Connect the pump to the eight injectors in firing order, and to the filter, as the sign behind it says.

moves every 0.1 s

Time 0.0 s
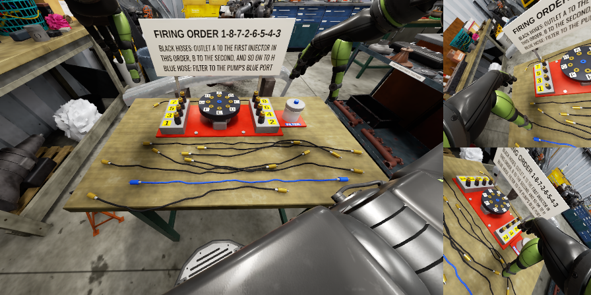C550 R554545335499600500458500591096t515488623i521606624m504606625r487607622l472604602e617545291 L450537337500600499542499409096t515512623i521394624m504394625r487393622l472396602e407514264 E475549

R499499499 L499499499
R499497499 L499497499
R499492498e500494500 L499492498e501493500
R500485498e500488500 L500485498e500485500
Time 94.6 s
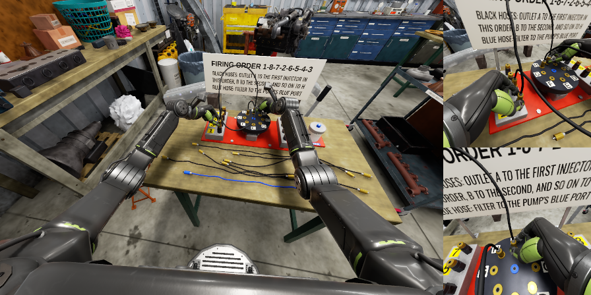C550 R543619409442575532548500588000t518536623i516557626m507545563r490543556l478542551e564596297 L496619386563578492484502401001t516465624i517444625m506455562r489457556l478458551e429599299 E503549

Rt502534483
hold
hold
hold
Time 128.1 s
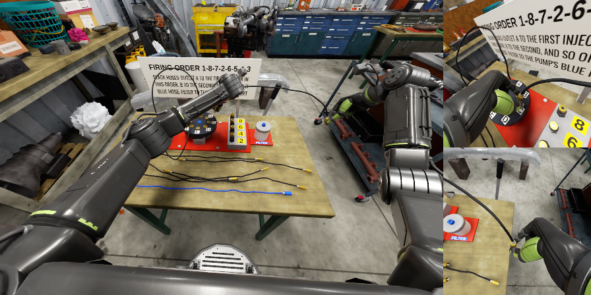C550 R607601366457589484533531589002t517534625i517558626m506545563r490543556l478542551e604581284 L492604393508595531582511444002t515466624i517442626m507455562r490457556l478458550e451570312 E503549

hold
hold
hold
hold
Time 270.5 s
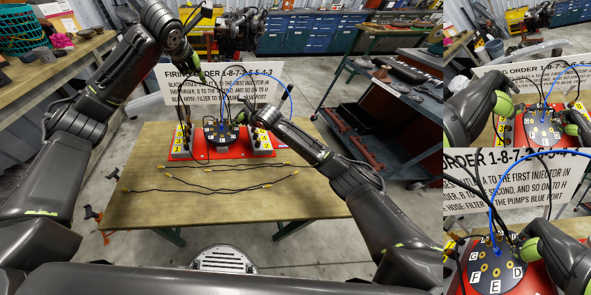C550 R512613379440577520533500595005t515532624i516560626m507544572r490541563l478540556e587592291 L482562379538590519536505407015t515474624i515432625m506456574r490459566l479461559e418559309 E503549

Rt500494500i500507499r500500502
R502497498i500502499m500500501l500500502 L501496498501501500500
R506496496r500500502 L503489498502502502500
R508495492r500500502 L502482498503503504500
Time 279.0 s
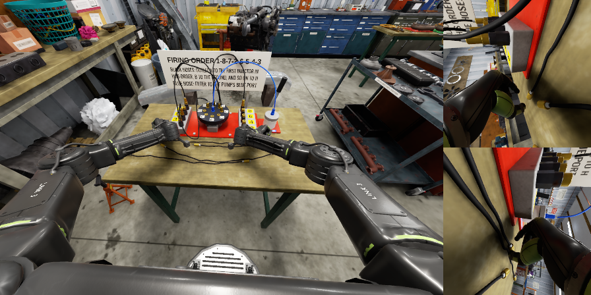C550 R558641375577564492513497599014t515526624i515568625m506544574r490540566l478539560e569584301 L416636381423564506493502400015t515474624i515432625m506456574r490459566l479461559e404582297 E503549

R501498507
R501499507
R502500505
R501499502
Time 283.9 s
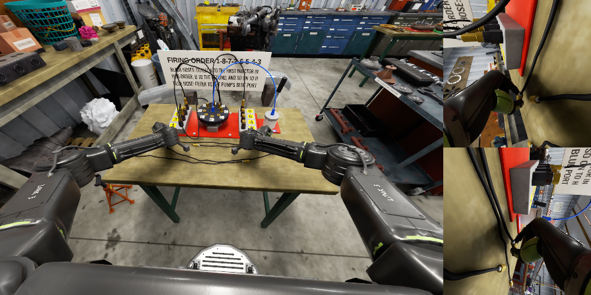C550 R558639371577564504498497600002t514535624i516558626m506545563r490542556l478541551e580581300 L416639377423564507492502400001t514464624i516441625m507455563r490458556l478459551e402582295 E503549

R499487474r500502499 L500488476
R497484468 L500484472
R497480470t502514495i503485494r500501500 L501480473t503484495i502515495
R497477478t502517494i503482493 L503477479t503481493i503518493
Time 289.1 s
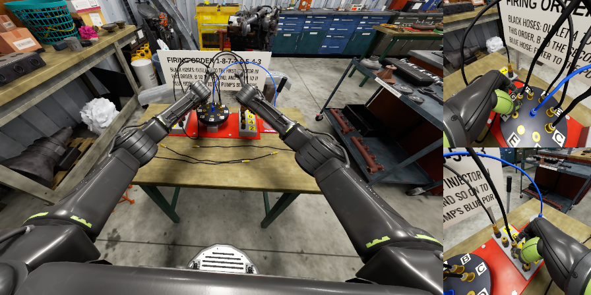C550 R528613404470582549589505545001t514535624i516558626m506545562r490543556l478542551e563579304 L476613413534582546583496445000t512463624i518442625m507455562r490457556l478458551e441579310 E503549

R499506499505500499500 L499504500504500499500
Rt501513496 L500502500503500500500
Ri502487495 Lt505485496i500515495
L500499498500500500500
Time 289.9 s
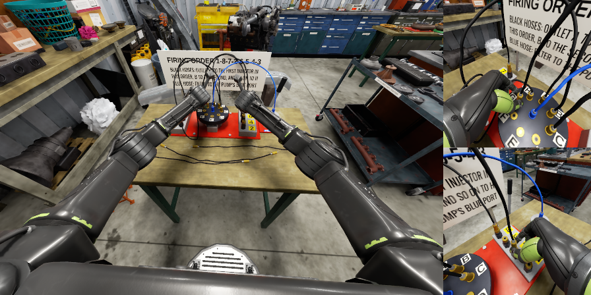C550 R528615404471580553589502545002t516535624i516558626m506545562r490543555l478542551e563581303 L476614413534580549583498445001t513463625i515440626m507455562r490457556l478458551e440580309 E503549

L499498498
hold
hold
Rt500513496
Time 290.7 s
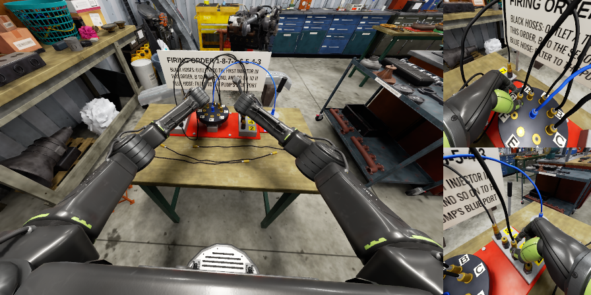C550 R528616404474578556589497545002t515535624i516558626m506545562r490543555l478542551e564582302 L476615413536578551583498445001t513463625i515440626m507455562r490457556l478458551e439582309 E503549

R500505497503500498500 L500503498
R500505499 L501505498
R500503499 L501503498
R500503499 L501503498
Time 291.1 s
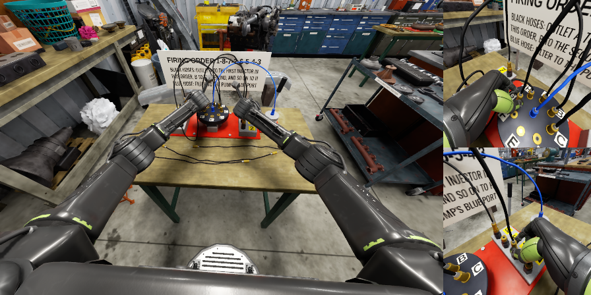C550 R528618404474578557589496545002t515535624i516558626m506545562r490543555l478542551e564584302 L476617413536577552583498445001t513463625i515440626m507455562r490457556l478458551e438583308 E503549

R500503498 L500503498
R500503498 L500503499t503482494i503518494
Rt500516495i503483494 L500503499t504479492i504521492
Rt500519493i503480492 Lt503476491i504523491
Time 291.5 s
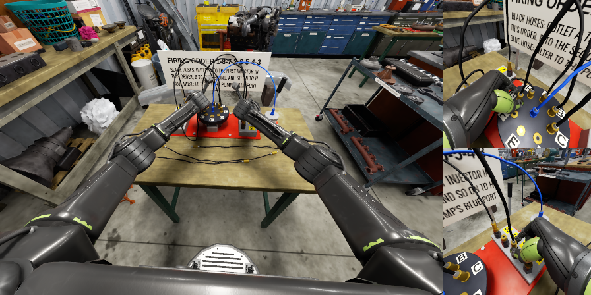C550 R528618404474578558589496545002t515535624i516558626m506545562r490543555l478542551e563585302 L476617413536577553583498445001t514463625i517440626m507455562r490457556l478458551e438584309 E503549

Rt500522492i504478491 Lt504474489i505526489
R501502499t501524490i505475489 Lt504471487i504529486
Rt502527488i506472487 Lt505469485i506531484
Rt502528487i506471486 Li506531485
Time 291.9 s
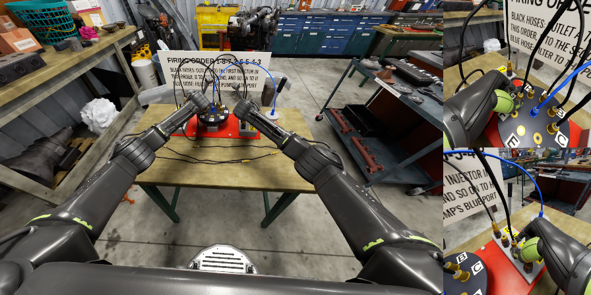C550 R528618404474578558589496545001t515536624i516558626m506545562r490543555l478542551e563585302 L476617413536577553583498445000t514463625i516441626m507455562r490457556l478458551e439584308 E503549

Rt502529487i506470485 Lt505468485i507532484
R501503499t503533483i507465481 L500503499t506463481i508537480
R501506499t503534483i507465480 L500505498t506462480i508537479
R501508498t503534482 L500508498
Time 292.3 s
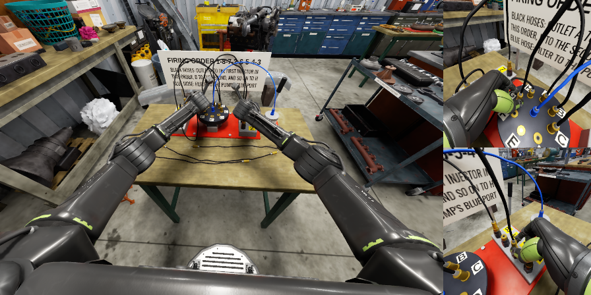C550 R528619404474577558589496545001t515536624i516558626m506545562r490543555l478542551e563585302 L476618413537577553583499445000t514463625i516441626m507455562r490457556l478458551e439584309 E503549

R502509498i507464480 L500510498
R502511499 L500511498
R502512499 L500512499
R501510499 L500510499
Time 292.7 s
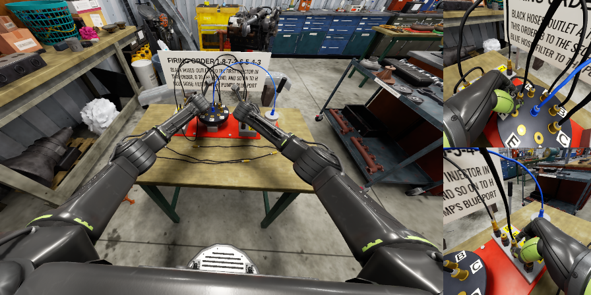C550 R528620405474577558589495546000t516537623i516558626m506545562r490543555l478542551e563586303 L476619414537576553583499444000t515463625i516441626m507455562r490457556l478458551e439585309 E503549

hold
hold
hold
hold
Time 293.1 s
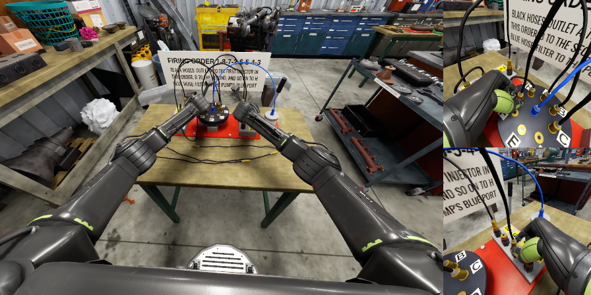C550 R528620405474577558589495546000t516537623i516559626m506545562r490543555l478542551e563586303 L476619414537576553583499444000t515463625i516441626m507455562r490457556l478458551e439585309 E503549

hold
hold
Rt502532484i507463479
hold
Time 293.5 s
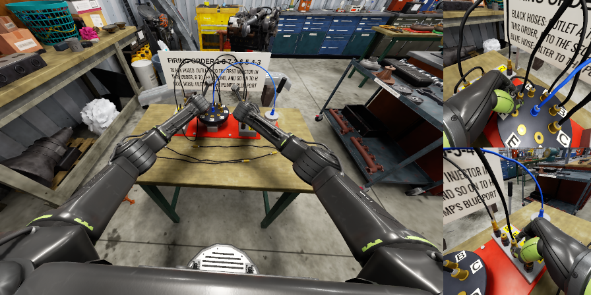C550 R528620405474577558589495546000t516537623i516559626m506545562r490543555l478542551e563586303 L476619414537576553583499444000t515463625i516441626m507455562r490457556l478458551e439585309 E503549

hold
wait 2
L499511498
L499513498
L499514498
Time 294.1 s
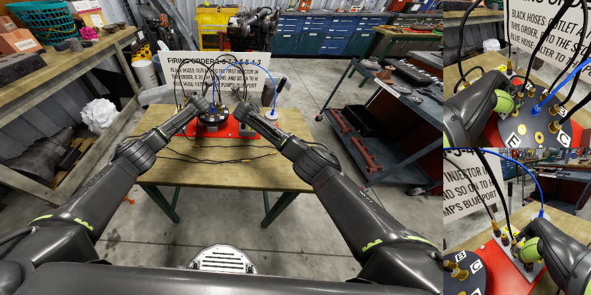C550 R528620405474577558589495546000t516537623i516558626m506545562r490543555l478542551e563586303 L476620414537576554583499444000t516463625i516441626m507455562r490457556l478458551e439585309 E503549

hold
hold
R501504498t500517494i503480492 L500506499t504466483i507534482m500500501r500500501l500500501e500497501
R501500498t500501500i500499500 L500500499t501482492i503519491m500501505r500502504l501501503
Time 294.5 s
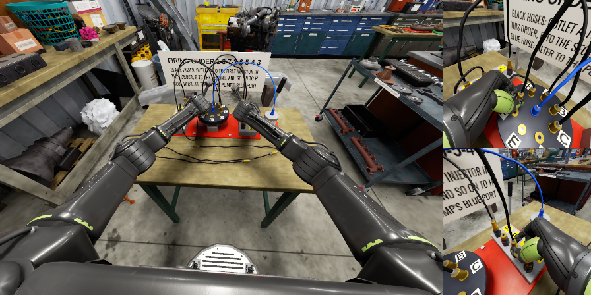C550 R528620405474577558589496545001t516536624i517559626m506545562r490543555l478542551e562586303 L476619414536577553583499444000t516463625i516441626m507455563r490457556l478458551e439585309 E503549

R500499499t500498500i500502500 L500499499t499502498i500501498m500502509r500502507l501502507
Rt500496500i499504500 Lt499509500i499494500m500501506r500502508l500502505
Rt500494499i499507499m500500502r500499502l500499501 Lt500509500i500493500l500501503
R501497497t500493500m500497504r500498506l501497503 L500497497t500509501i499493501m500500502r500501503l500500502
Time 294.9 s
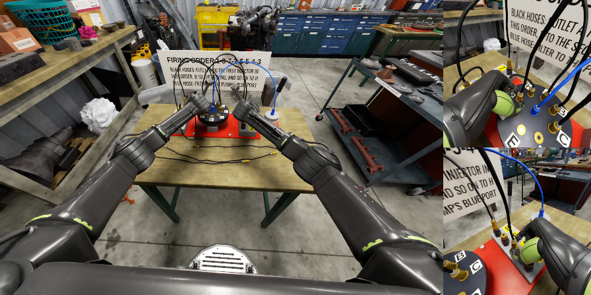C550 R528620404474578557589496545009t515531623i516564626m506545563r490543556l478542551e563585302 L476619412536577552583498445009t515471624i516436625m507456570r490459564l478461557e438584308 E503549

R501494497t500496501i499503500m500499505r500499504l501497504 L499494497t500506500r500500502
R501491498m500499508r500497504l501499504 L500491498t500502500
R500487499r500499505l500500503 L500487499t500499500i500501500m499500502r500500501l501500501
R500486498t500499500i500501500m500500505l500500502e502492502 L500485498t500499500i500500499m499500502l501500501
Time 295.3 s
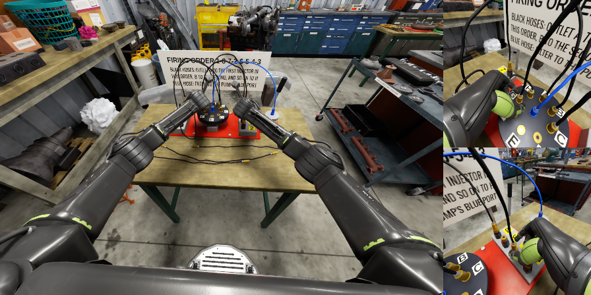C550 R528616403474578557589496545012t515528625i515566626m506543571r490540563l478540556e564585302 L476616412536577552583498445014t515474624i515433626m506457572r490460566l479461559e437583308 E503549

R503488494l500500502 L498488494m500500502
R507492489m500500502r500500502 L498493490m500499502
R512495486500499499500t500499500l500500502 L500496487500501500500
R515496486500499498500 L504496485499502501500m500500501
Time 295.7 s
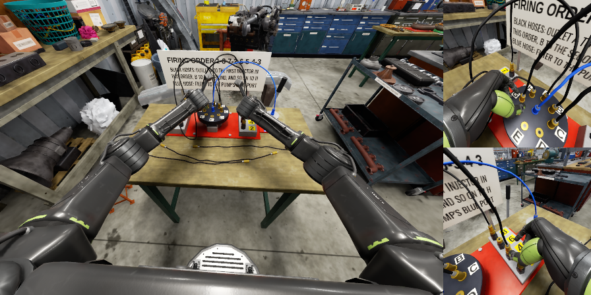C550 R531614400475578557589495546014t515527624i515568626m506543573r490540565l478540558e570584301 L476613409537577552583498444014t515473624i515433625m506456574r490460566l479461559e434584307 E503549

R517497487498498496500r500500501 L507497485498505504500
R518498488496496494500l501500501 L510498486498508507500
R520500489496495492500 L511500487497509508500
R519501490496495491500 L511500487497509508500
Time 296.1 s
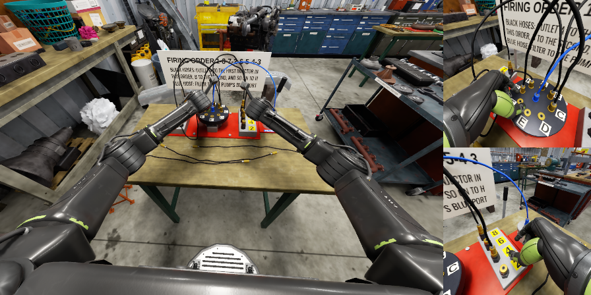C550 R540614395480583552585489551014t515526624i515568626m506543574r490540566l479539559e578585298 L480613403534583545576504435014t515473624i515432625m506457574r490460566l479461559e432584307 E503549

R517501491496496492500 L509500489498508507500
R513500493497497494500e511495498 L506500491498507506500
R507500496 L504500494
R502499498500499499500 L501499497500501501500
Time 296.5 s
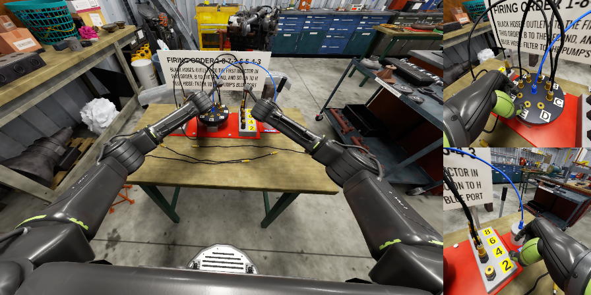C550 R545614393484586549582485555014t515526624i515568626m506543574r490540566l479539559e583584297 L482613400532586540570508429014t515473624i515432625m506457574r490460566l479461559e431584307 E503549

hold
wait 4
R499499499
hold
hold
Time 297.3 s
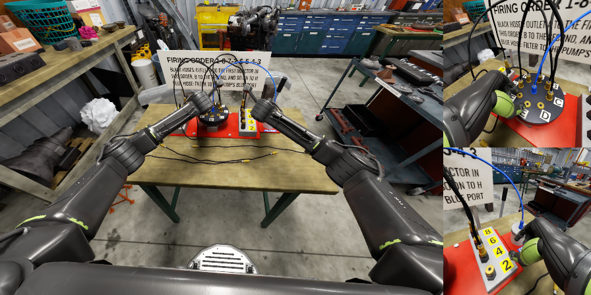C550 R544614393484586549582484555014t515526624i515568626m506543574r490540566l479539559e583584297 L482614400531586540570508429014t515473624i515432625m506457574r490460566l479461559e431584307 E503549

hold
B498496500
B494485500
B489473501
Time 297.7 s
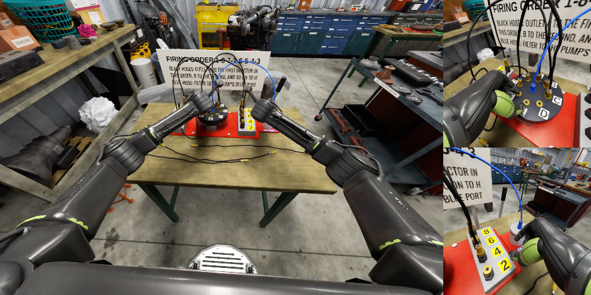C550 R545614392484586548582484555014t515526624i515568626m506543574r490540566l479539559e585584296 L483614399532586540570507429014t515473624i515432625m506457574r490460566l479461559e433584306 E503549

R506498496 B486467502
B487471501
B493484500
hold
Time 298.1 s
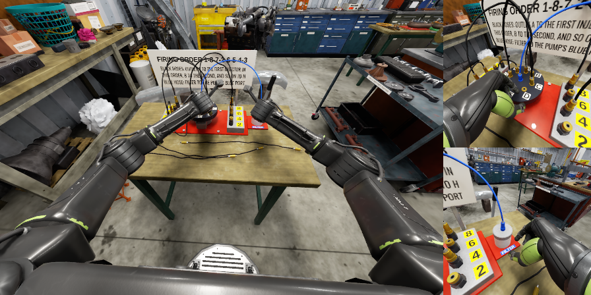C550 R543614393483585549582485555014t515526624i515568626m506543574r490540566l479539559e579584299 L481612400531586541570509429014t515473624i515432625m506457574r490460566l479461559e427584309 E503549

hold
hold
hold
hold
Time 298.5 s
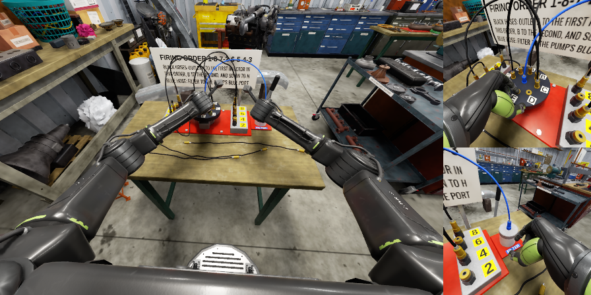C550 R545614392484586548582484555014t515526624i515568626m506543574r490540566l479539559e584584296 L483614399532586540570507429014t515473624i515432625m506457574r490460566l479461559e432584306 E503549

hold
hold
hold
R497499500
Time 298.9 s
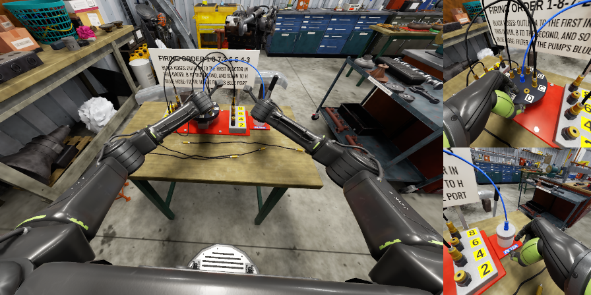C550 R544614393484586549582484555014t515526624i515568626m506543574r490540566l479539559e583584297 L482614400531586540570508429014t515473624i515432625m506457574r490460566l479461559e431584307 E503549

R499499499 L499499499
R506499496499499498500 L502499495500502502500
R513501493498498495500 L505500491499505505500
R519502491496496491500 L507502487498508509500
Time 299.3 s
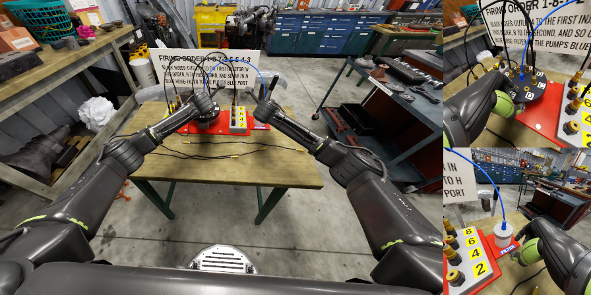C550 R548615391487588546580481557014t515526624i515568626m506543574r490540566l479539559e585583296 L483614397529588538566510426014t515473624i515432625m506457574r490460566l479461559e430584307 E503549

R523504490494495489500 L507503485497510511500
R526504489494495488500 L505505484497511513500
R527506488493495487500 L503506483497511514500
R527507487492495486500 L501507482497510515500
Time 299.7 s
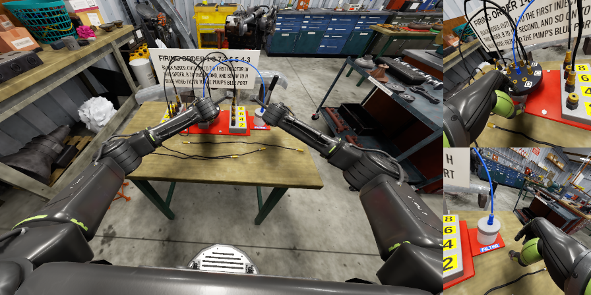C550 R560618386501593537571473566014t515526624i515568626m506543574r490540566l479539559e592582293 L485617390516594530550518415014t515473624i515432625m506457574r490460566l479461559e429584307 E503549

R527507487491495486500e514492495 L498507482497510515500
R527507487491496486500e512491496 L495507484496509516500
R526507487490496486500 L492508485496508516500
R523508487490496486500 L489508486496507516500
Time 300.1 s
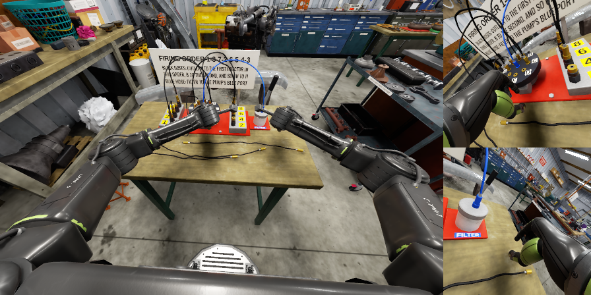C550 R572622380519595524560470574014t515526624i515568626m506543574r490540566l479539559e598579291 L482621383497597524533524409014t515473624i515432625m506457574r490460566l479461559e427583306 E503549

R522508488490497486500 L487509486495506517500
R521507488489497487500 L485509487495506517500e497494502
R521507487488497487500 L484509489495505517500e498494502
R519508487488497487500 L482509491495504517500e498495501
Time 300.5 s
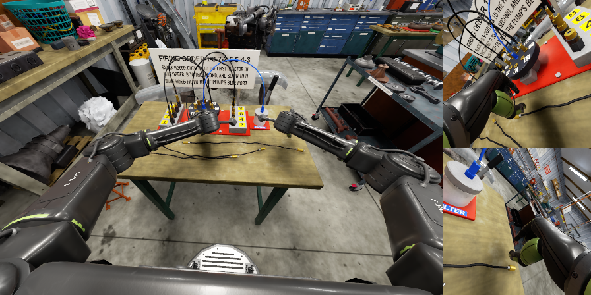C550 R583625375537592509550472582014t515526624i515568626m506543574r490540566l479539559e601578289 L475625378473595518519524405014t515473624i515432625m506457574r490460566l479461559e425581307 E503549

R517509487488497487500 L481509492494504517500
R515509488488498488500 L479509493494503517500
R514508488487498488500 L479509494493503517500
R512508488487498488500 L479509496493502517500
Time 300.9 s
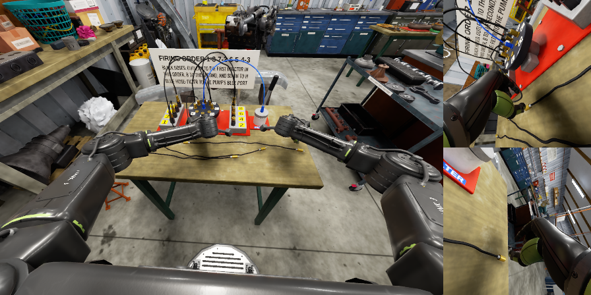C550 R589629370552585496543478588014t515526624i515568626m506543574r490540566l479539559e601577290 L466629376453588512510519402014t515473624i515432625m506457574r490460566l479461559e424580307 E503549

R511509488487497488500 L479509497493502517500
R509508490488497489500 L481508498493501516500
R507507492489498491500 L484508499493501515500
R504506494490499492500 L488507500494501512500
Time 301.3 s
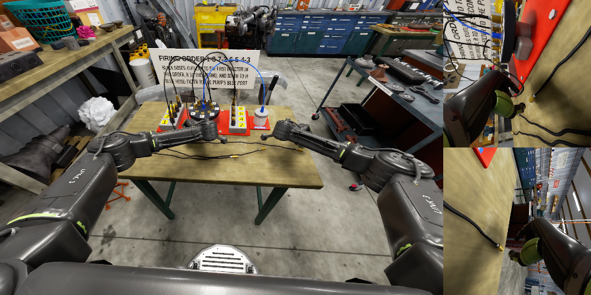C550 R594633365566573482537489592014t515526624i515568626m506543574r490540566l479539559e599578291 L456633375432573504504509400014t515473624i515432625m506457574r490460566l479461559e427580308 E503549

R503506495492499493500 L491506500495501510500
R501504496494498495500 L493504500496501507500
R501503496495499496500e494498505 L495503500497501506500
R500503497496499497500 L497503499498500505500
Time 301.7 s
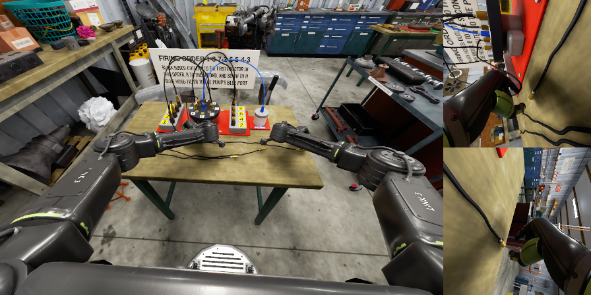C550 R595635364572566477534495594014t515526624i515568626m506543574r490540566l479539559e596578292 L454635376425566501502504400014t515473624i515432625m506457574r490460566l479461559e429580308 E503549

R499503499497499498500 L498504499498500503500
R499503499
R500500498499500499500 L499501499
R500499498
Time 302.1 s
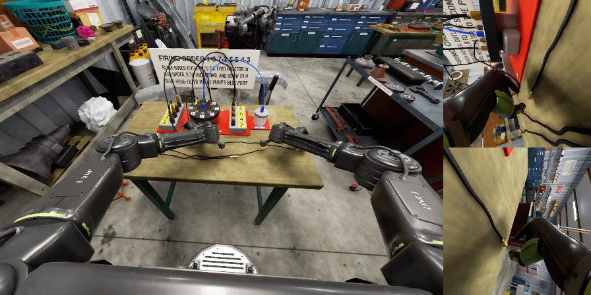C550 R596636363573563476533497594014t515526624i515568626m506543574r490540566l479539559e595578293 L453636375423564500502502400014t515473624i515432625m506457574r490460566l479461559e431581308 E503549

hold
hold
R499503499500499500500 L500503499
R498509499500498500500 L500508499500500501500
R499511499500498500500 L501510499
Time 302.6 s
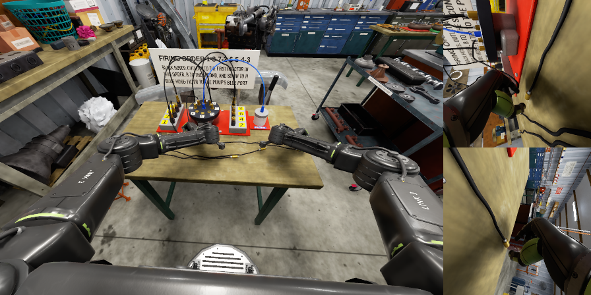C550 R595638364574563477532497595014t515526624i515568626m506543574r490540566l479539559e595579293 L453638376423564500502502400014t515473624i515432625m506457574r490460566l479461559e432582308 E503549

R499510499501498500500 L501510499
R499508499 L500508499e504502499
R499506499 L499506498e503500500
R500503499 L499504499
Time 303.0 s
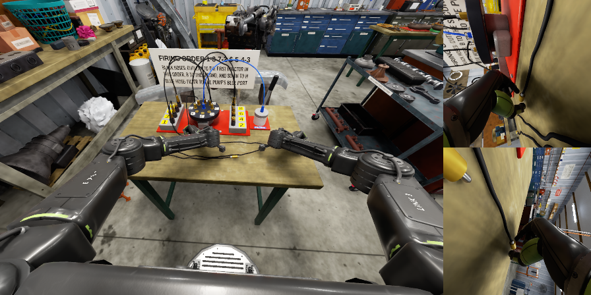C550 R595642364574564478530497595014t515526624i515568626m506543574r490540566l479539559e594581292 L454642376423563500502502400014t515473624i515432625m506457574r490460566l479461559e433583308 E503549

R499503499 L499504499
hold
hold
Rt502503500i500495499 Lt501497500i500502500
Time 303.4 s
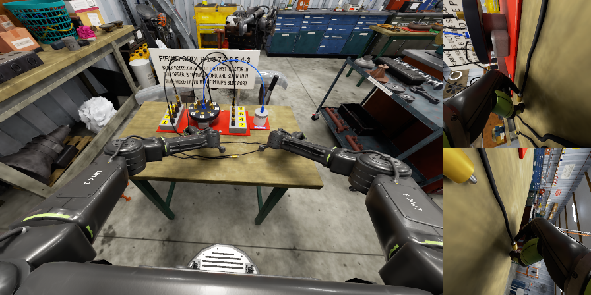C550 R595643364574564479530497595014t513527624i515568626m506543574r490540566l479539559e594582293 L454643376423563500502502400013t514473624i515432625m506457574r490460566l479461559e434584308 E503549

Rt502505500i500493499 Lt501496500i500503500
hold
Rt502505500i500495500 Lt502496500i500503500
Rt502505500i500496500 Lt502496500i500504500
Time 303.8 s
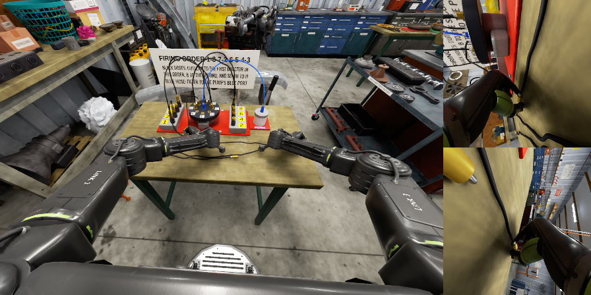C550 R595643364574564479530497595007t513530624i515562626m507543574r490540566l479539559e594582293 L454643376423563500502502400009t513470624i515435625m506457574r490460566l479461559e434584308 E503549

Rt502505500i501495500 Lt502496500
Rt502505500i501494500 Lt502495500i501504500
Rt502505500i501493500 Li501504500
Lt501495500i500505500
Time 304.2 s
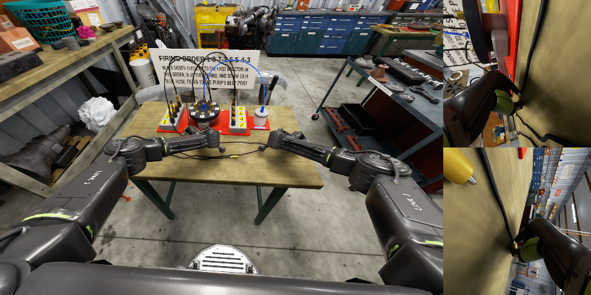C550 R595643364574564479530496595003t514534625i515560627m506543574r490540566l479539559e594582293 L454643376423563500502502400004t514466624i516438626m506457574r490460566l479461559e434584308 E503549

Rt502505498i501493497r500500499 Lt501495500i500505500
Rt502510496i502489495m500500497r500500497l500500498 Lt501499500i500503500
Rt503514495i503485494 Lt502495498i501506498m500500499r500500499
Rt502513496m500500497r500500497l501500497 Lt502488496i502513496m500500497r500500497l500500498
